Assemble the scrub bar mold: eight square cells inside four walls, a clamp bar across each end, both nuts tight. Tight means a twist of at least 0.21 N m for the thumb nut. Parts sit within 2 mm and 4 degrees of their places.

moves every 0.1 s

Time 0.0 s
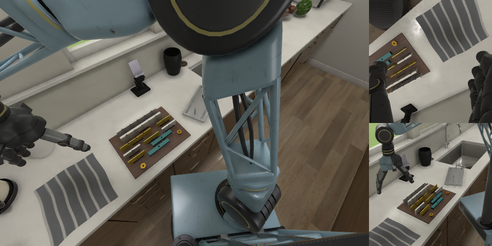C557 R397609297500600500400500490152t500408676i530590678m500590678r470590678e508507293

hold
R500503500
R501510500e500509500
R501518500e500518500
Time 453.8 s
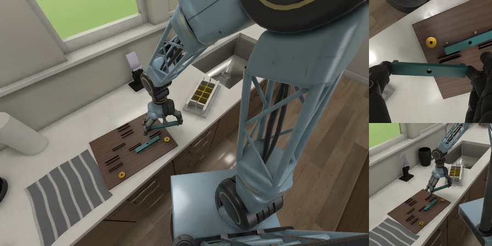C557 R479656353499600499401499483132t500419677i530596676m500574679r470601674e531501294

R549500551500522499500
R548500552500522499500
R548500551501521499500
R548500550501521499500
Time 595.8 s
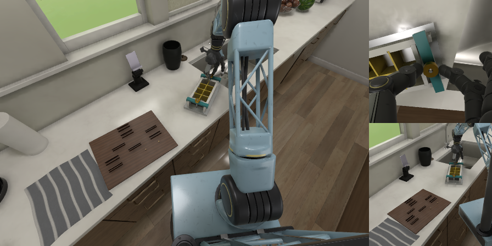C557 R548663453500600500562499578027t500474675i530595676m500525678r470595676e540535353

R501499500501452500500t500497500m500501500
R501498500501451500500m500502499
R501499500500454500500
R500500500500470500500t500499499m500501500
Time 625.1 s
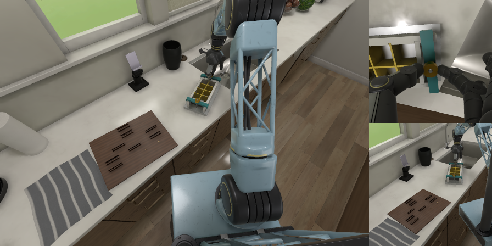C557 R548663453500600500551500586022t500476675i530598674m500522677r470599675e542535353

hold
R500499500500497500500m500460479r500497501
hold
hold
hold
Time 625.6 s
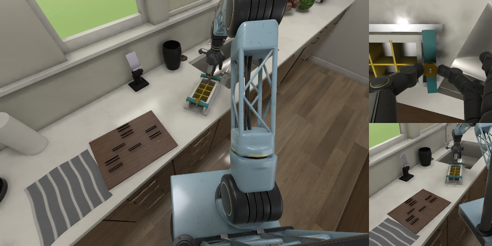C557 R548663453500600500547500588022t500476675i530595676m500522677r470595676e542535353

hold
R500498500
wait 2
R500498500500494500500
R500498500500489500500
R500498500500486500500
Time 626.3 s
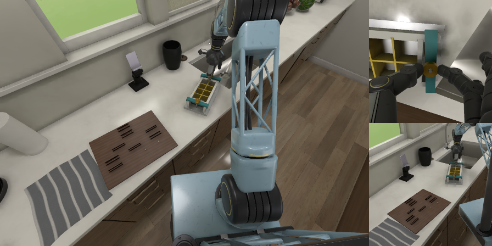C557 R548663453500600500538500592022t500476675i530595676m500522677r470595676e543535353

R500498500500485500500
R500498500500485500500
R500498500500485500500
R500498500500485500500
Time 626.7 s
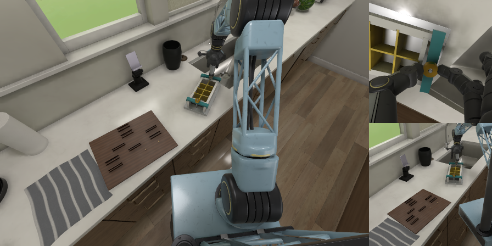C557 R548663453500600500518500598022t500476675i530595676m500522677r470595676e545535353

R500498500500485500500
R500498500500485500500
R500498500500485500500
R500498500500486500500
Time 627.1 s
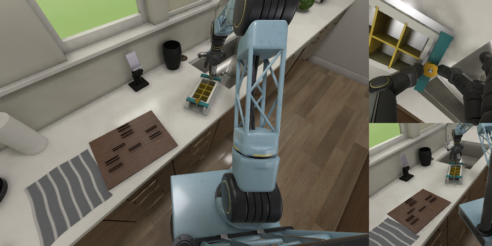C557 R548663453500600500497500600022t500476675i530595676m500522677r470595676e548535353

R500498500500487500500
R500498500500491500500
hold
hold
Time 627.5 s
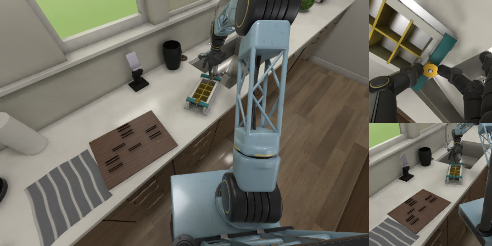C557 R548663453500600500486500599022t500476675i530595676m500522677r470595676e549535353

R500498500500501500500t500521492m500469486
Rt500507498m500489497
R500498500500502500500t500499500m500500501
R500498500500505500500m500501500
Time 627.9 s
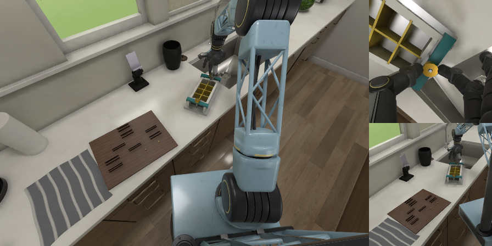C557 R548663453500600500488500599026t500474675i530595676m500523678r470595676e549535353

R500499500500512500500t500500499
R500500500500521500500t500500499m500500499
R500501500499533500500t500498499m500502499
R499501500499543500500
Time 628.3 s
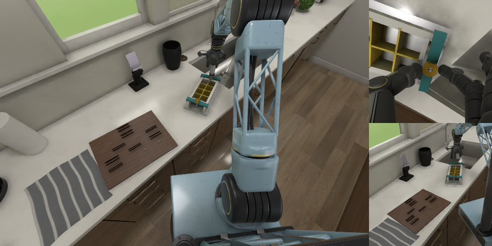C557 R548663453500600500524500597029t500473675i530595676m500525677r470595676e546535353

R500500500500549500500t500498500
R500500499500550500500t500499500i500502499m500501500r500502499
R500500499500540500500t500499501i500515491m500502501r500515492
R500500500500522500500t500499501i500517491r500517491
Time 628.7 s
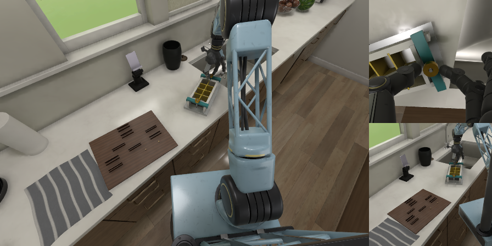C557 R548663453500600500576500565032t500471675i530602673m500527677r470603672e538536353

R500500500t500499501i500518489r500516490
Ri500515489m500501500r500515490
Rt500499500i500510492m500501500r500512491
Ri500512490r500509493
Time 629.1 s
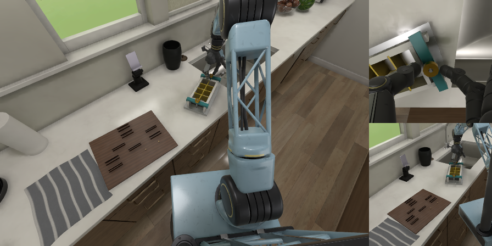C557 R548663453500600500577500564034t500470676i530617664m500528678r470621660e538536353

Rt500499500i500509492r500504496
Rr500504496
Rr500505496
hold
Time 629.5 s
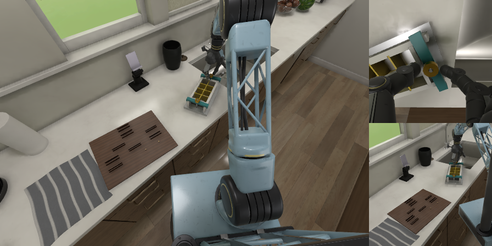C557 R548663453500600500577500564035t500470676i530624657m500528678r470623659e538536353

Ri500501499
Rr500501499
R500501500
Rt500501500m500499500
